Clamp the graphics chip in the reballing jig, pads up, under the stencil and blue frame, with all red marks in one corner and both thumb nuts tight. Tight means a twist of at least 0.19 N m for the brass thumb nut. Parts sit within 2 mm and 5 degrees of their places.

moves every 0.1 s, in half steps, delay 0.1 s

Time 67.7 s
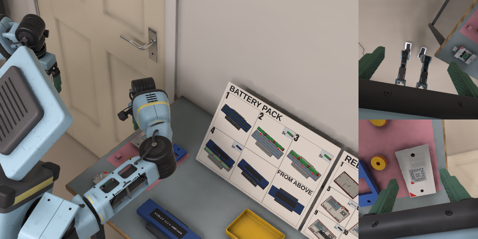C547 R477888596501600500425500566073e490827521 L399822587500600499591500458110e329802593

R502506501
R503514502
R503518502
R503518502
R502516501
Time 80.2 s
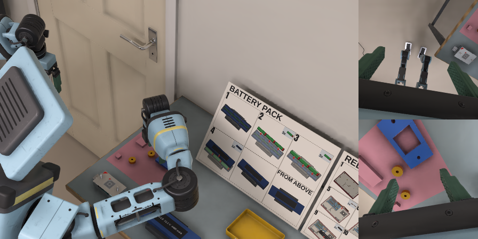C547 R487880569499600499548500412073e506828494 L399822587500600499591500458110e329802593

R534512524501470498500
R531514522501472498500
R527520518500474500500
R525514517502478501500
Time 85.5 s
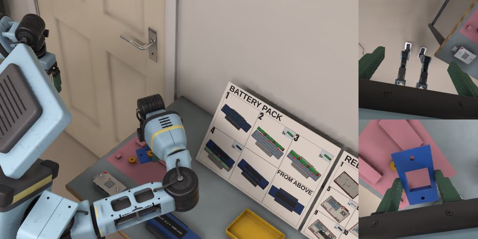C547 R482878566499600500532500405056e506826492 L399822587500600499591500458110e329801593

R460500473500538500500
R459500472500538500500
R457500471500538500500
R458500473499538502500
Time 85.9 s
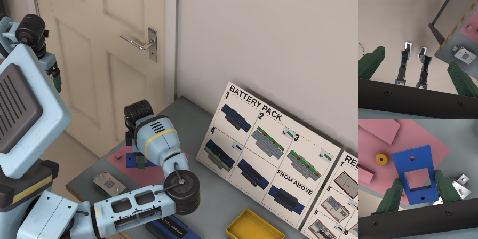C547 R473878560500600501504501400056e507827490 L399822587500600499591500458110e329801593

R458500473499536502500e500490496
R460500473500536500500 Le503506499
R462498474500536500500e499492497
R463500472499536502500 Le504510498
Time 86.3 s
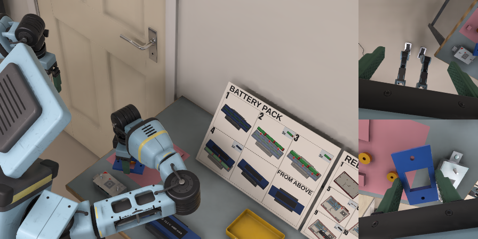C547 R464879554499600500476500403056e507826489 L399823587500600499591500458110e329800593

R464494479500534500500e499486502
R464506475497532501500
R467496481500530500500
R469506478500526500500
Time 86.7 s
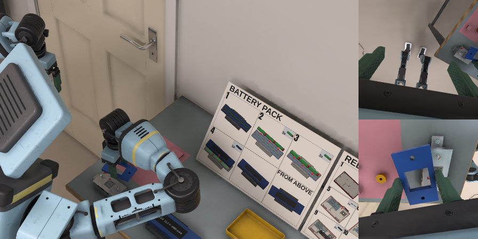C547 R456878549499600501452500412056e507824490 L399822587500600500591500458110e329801593

R471506481500524500500
R475508483500522500500
R478512485500520500500
R486512492500512500500
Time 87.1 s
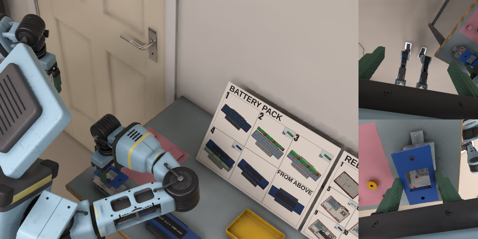C547 R451880545500600501437500422056e506824491 L399822587500600499591500458110e329801593

R493512496
R498510499499502502500
R500510500
R500508500e500496500
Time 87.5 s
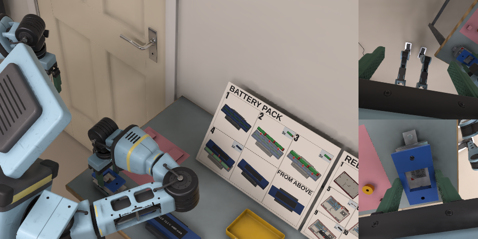C547 R449882545499600501434500425056e506826492 L399822587500600499591500458110e329801593

R500504500
hold
hold
hold
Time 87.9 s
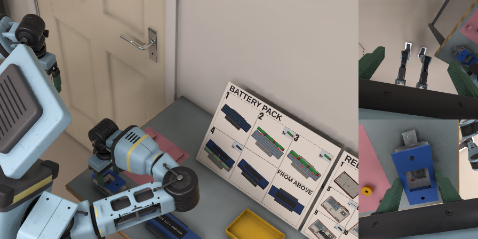C547 R449883545499600501434500425056e506825492 L399822587500600499591500458110e329801593

R502502501
R501504503
hold
R500502500
hold
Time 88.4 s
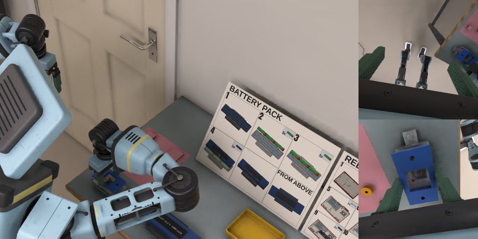C547 R449884545499600500434500425056e506826492 L399822587500600499591500458110e329801593

hold
hold
R500502500
hold
R500504500
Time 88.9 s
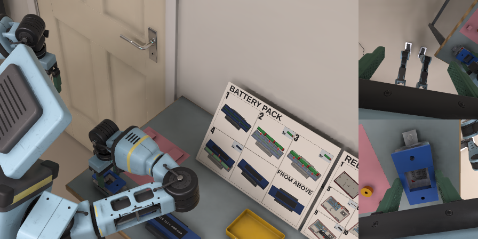C547 R449884545499600500434500425056e506826492 L399822587500600499591500458110e329801593

R500504500
R500506500
R500506500
R500508500
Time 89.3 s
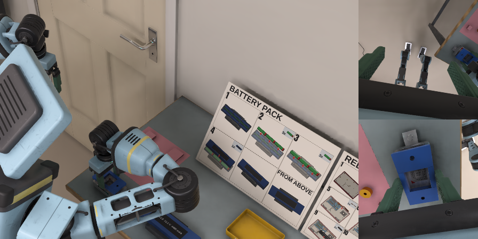C547 R449885545499600501434500425056e506826492 L399822587500600499591500458110e329801593

R500506500
R500506500
R500504500
hold
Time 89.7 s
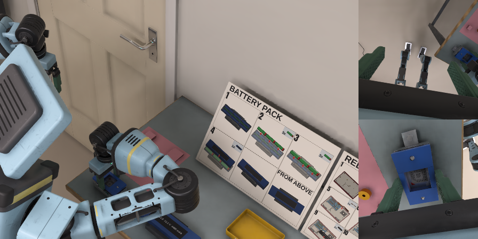C547 R449887545499600501434500425056e506827492 L399822587500600499591500458110e329801593

hold
R500502500501500498500
R501506498
R501508498
R500506500
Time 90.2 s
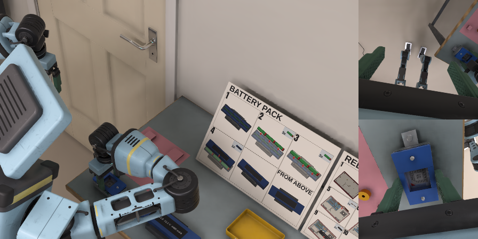C547 R449888545500600501434501425056e506828492 L399822587500600499591500458110e329801593

R500504500
hold
R500502500
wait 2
R500504500500500500515
R500504500500500500512
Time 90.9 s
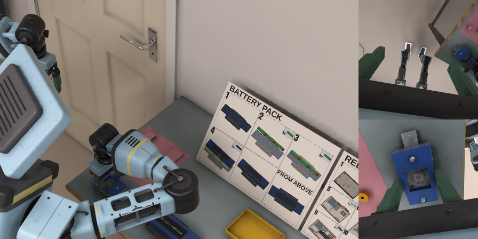C547 R449889545500600501434500425056e506828492 L399822587500600499591500458110e329801593

hold
hold
hold
hold
R500490500e500504500 Le504508498
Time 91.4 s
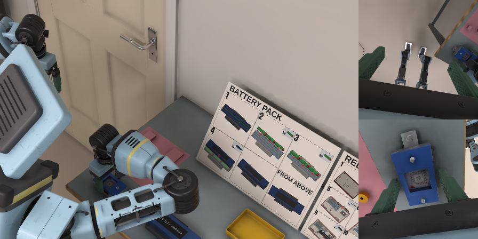C547 R449889545500600501434500425068e506828492 L399822587500600499591500458110e329801593

R500480500
R500474500
R499474502
R498482499
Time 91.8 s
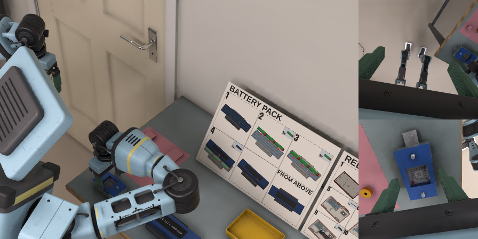C547 R449885545500600501434501425068e507828492 L399822587500600499591500458110e329802593

R500482500
R502482501500498500500
R502486504500496500500
R505490507500490500500
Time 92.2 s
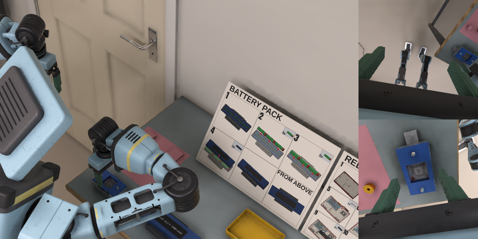C547 R449881545500600501435500424068e506826492 L399822587500600499591500458110e329802593

R507492511500484500500
R508494514500480500500
R509498517500476500500
R511500518500474500500
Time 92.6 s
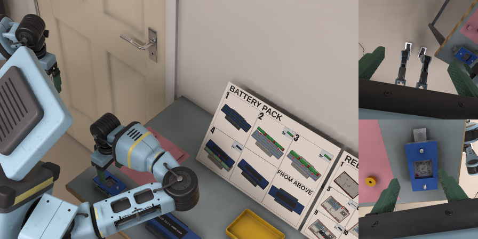C547 R451879547499600501445500417068e506826492 L399822587500600499591500458110e329802593

R511500520500472500500
R512500523500470500500
R512502523500468500500
R512502523500466500500e496496507
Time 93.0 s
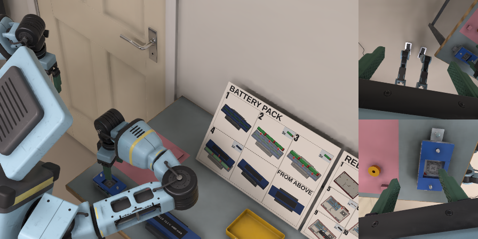C547 R453879552499600500464500407068e506827494 L399822587500600499591500458110e329802593

R514500524500466500500 Le500500500
R514500524500466500500e498498508
R515502522500466500500
R516494525503464499500
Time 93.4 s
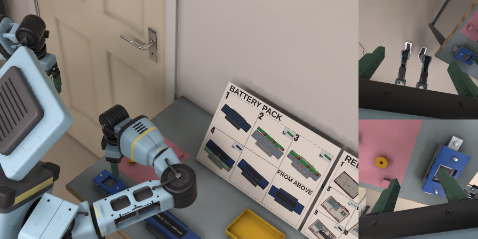C547 R456880557499600500490500401068e505827496 L399822587500600499591500458110e329803593

R515500522500464500500
R514500524500466500500
R513502526500466500500
R513506526500466500500
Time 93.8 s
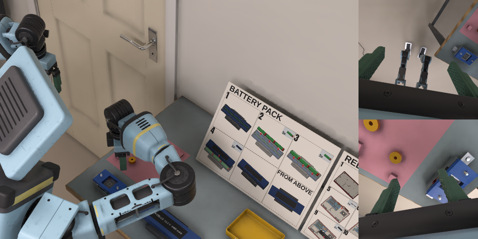C547 R459879562499600500517500401068e504827498 L399822587500600499591500458110e329802593

R514510524500466500500
R515516522500468500500
R513516521501470498500
R511516520501472498500
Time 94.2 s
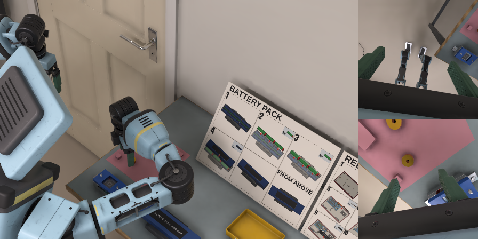C547 R462882567499600499541500409068e503829501 L399822587500600499591500458110e329802593

R511516518500474500500
R510518515500476500500
R508518514502480501500e497502505
R506514510502484501500
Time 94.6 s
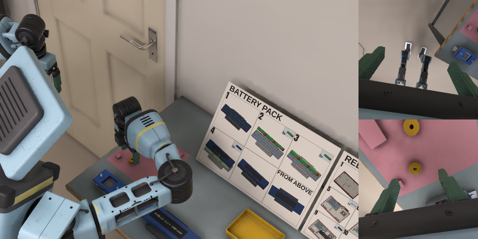C547 R464886570499600499558500418068e502831503 L399822587500600499591500458110e329802593

R503512506500490500500
R501510505
R501506503500498500500
hold
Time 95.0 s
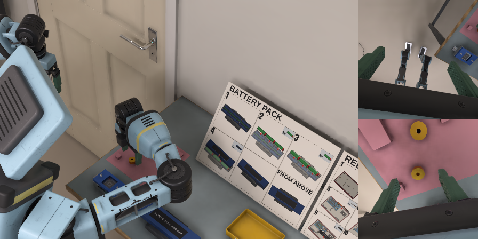C547 R465888572499600499562500422068e502832503 L399822587500600499591500458110e329802593

hold
hold
R500506500500500500494
R500512500
R500516500500500500494
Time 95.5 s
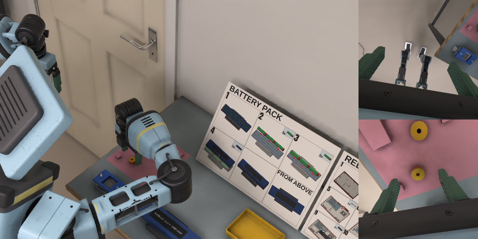C547 R465889572499600499563500422063e502832503 L399822587500600499591500458110e329802593

R500516500
R500518500500500500494
R500516500
R499512502500500500494
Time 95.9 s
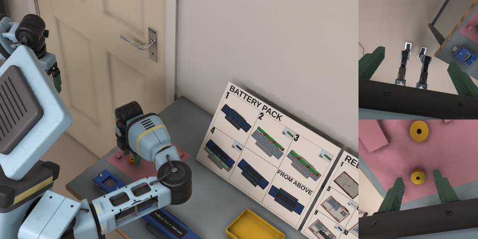C547 R465892572499600499563500422051e502834504 L399822587500600499591500458110e329802593

R499508502
R500504500500500500494
hold
hold
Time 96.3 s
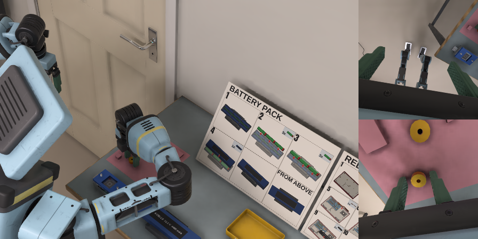C547 R465894572499600499563500422039e502835504 L399822587500600499591500458110e329802593

R500500500500500500495
hold
R500500500500500500495
hold
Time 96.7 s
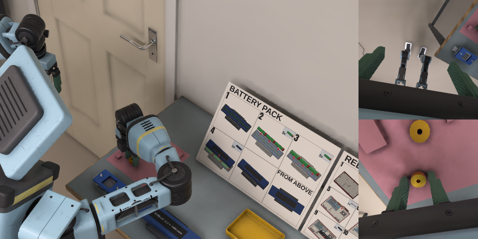C547 R465894572499600499563500422034e502835504 L399822587500600499591500458110e329802593

R500500500500500500495
hold
R500500500500500500495
hold
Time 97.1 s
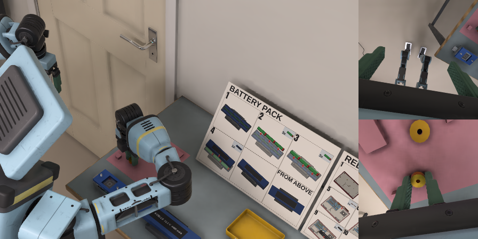C547 R465894572499600499563500422024e502835504 L399822587500600499591500458110e329802593

hold
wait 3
R500484500
R500470500
R500466500
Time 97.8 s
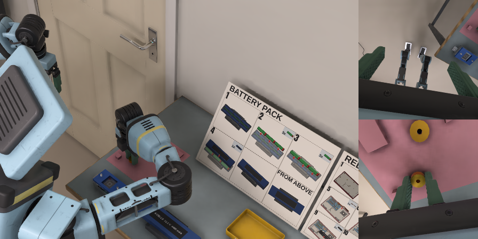C547 R465892572499600500563500422024e502834504 L399822587500600499591500458110e329802593

R498468499500496500500
R494470494500488500500
R491472492500482500500
R487474490500480500500
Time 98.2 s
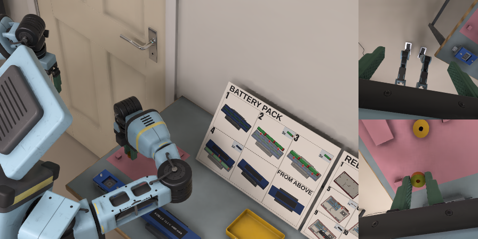C547 R464885571499600500568501426024e502831503 L399822587500600499591500458110e329802593

R486476488500478500500
R486480488500474500500
R487482486500472500500
R486486485498470499500e500488496
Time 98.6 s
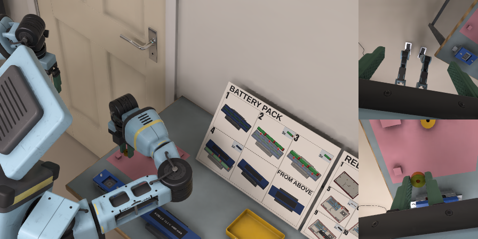C547 R461880568499600500580501440024e502829503 L399822587500600499591500458110e329802593

R484490484500470500500 Le502504501
R481494485500468500500e502494497
R483500481497466501500
R481490485500466500500
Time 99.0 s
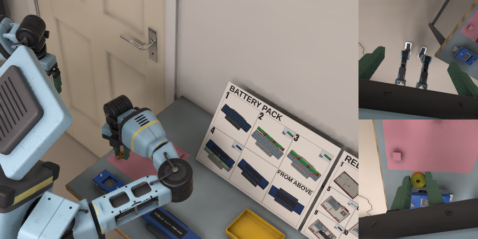C547 R458878565499600499592500461024e503829502 L399822587500600499591500458110e329803593

R481502480500466500500
R480500482500464500500
R479500484500464500500
R479500484500464500500
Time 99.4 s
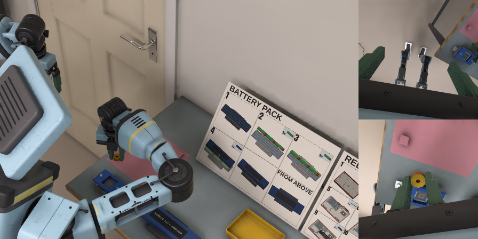C547 R454878561500600499599500486024e503828501 L399822587500600499591500458110e329802593

R482500483500464500500
R482500483499464502500
R482500483499466502500e500494500
R482500483500468500500
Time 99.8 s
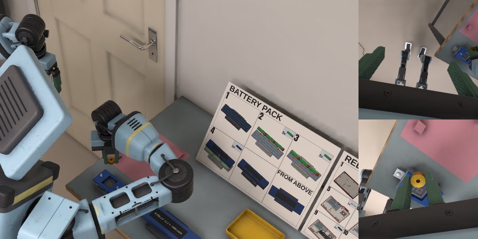C547 R450878557499600499599501514024e503829501 L399822587500600499591500458110e329802593

R484500484500468500500
R485498487500468500500
R484504484500470500500
R485508487500472500500
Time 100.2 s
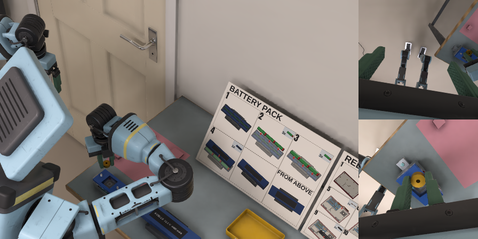C547 R446878553500600499593500537024e503828501 L399822587500600499591500458110e330803593

R486510488500474500500
R486510488500476500500
R487510490500480500500
R491510492500484500500
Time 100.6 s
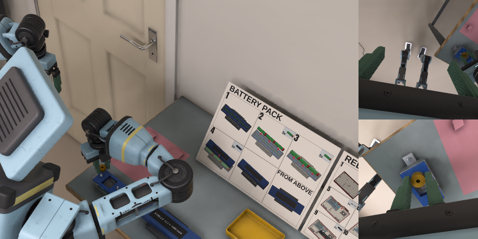C547 R443880550500600499584500554024e503829502 L399822587500600499591500458110e330803593

R494510494500488500500
R498508496
R500506500
hold
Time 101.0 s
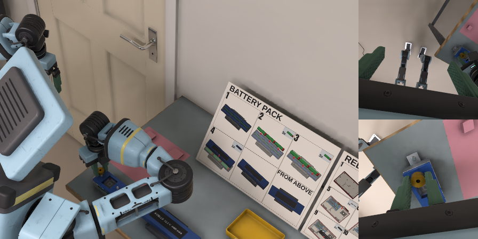C547 R442882549500600499580500560024e503831502 L399822587500600499591500458110e330803593

R500500500
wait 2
R501500498
R501502498
R501504498
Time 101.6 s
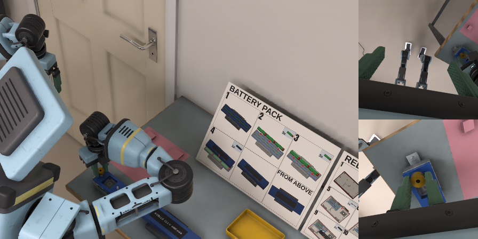C547 R442883549500600499580500560024e503831502 L399822587500600499591500458110e330803593

hold
hold
hold
R501502498
R501504498
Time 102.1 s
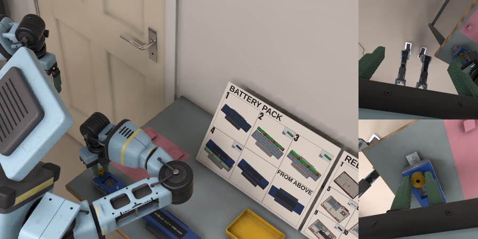C547 R442883549500600499580500560024e503831502 L399822587500600499591500458110e330803593

R501504498
R500504500
R500504500
R501504498
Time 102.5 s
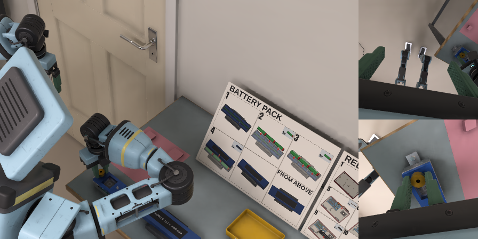C547 R442884549500600499580500560024e503832502 L399822587500600499591500458110e330803593

hold
hold
R500500500
R500500500500500500505
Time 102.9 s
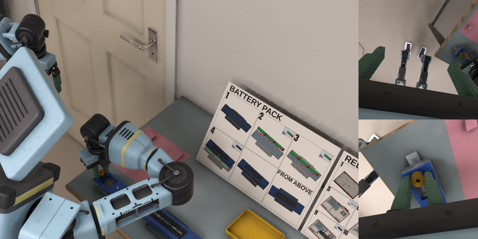C547 R443884549500600499580500560024e503832502 L399822587500600499591500458110e330803593

R500500500500506500500
R500500500500544500500
R500500500500584500500
R498500499500602500500e499492502
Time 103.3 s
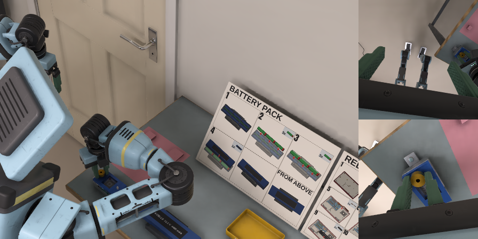C547 R442884549500600499592500540023e503832502 L399822587500600499591500458110e330803593

R498500499500604500500 Le497494498
R498498499500606500500
R499498502500606500500
R499498502500606500505
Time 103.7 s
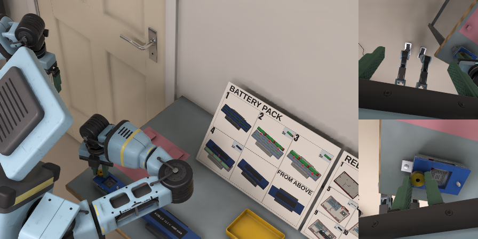C547 R441885549500600499593500463023e503830502 L399822587500600500591500458110e329802593

R499498502500606500500
R499498502500606500500
R501498503500606500500e500492500
R501498503500606500500
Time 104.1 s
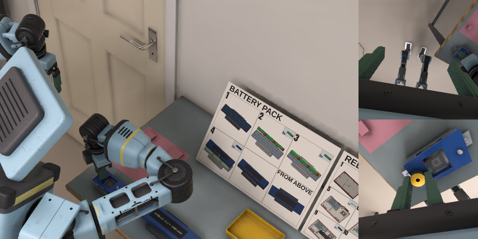C547 R441885550499600500539500408023e503830502 L399822587500600499591500458110e329802593

R502498501500606500500
R502498501500606500500e499490497
R502498501501606498500 Le499498502
R503498499501606498500e500490500
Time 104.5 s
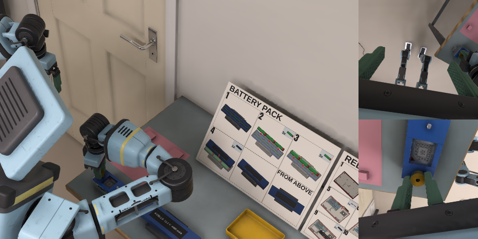C547 R442884551499600501461500408023e503829502 L399822587500600500591500458110e329802593

R503500499500608500500
R503498499500606500500
R503498499500606500500e498490499
R501498498500606500500
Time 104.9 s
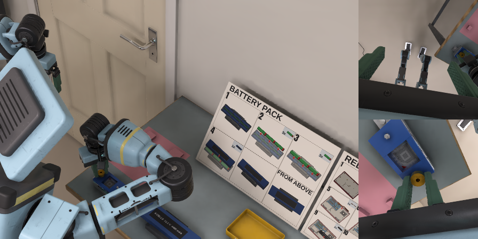C547 R443884551500600502407500463023e503828502 L399822587500600499591500458110e330803593

R502498497498606499500
R502500497500606500500e499490497
R500500496500606500500
R500500496499606502500
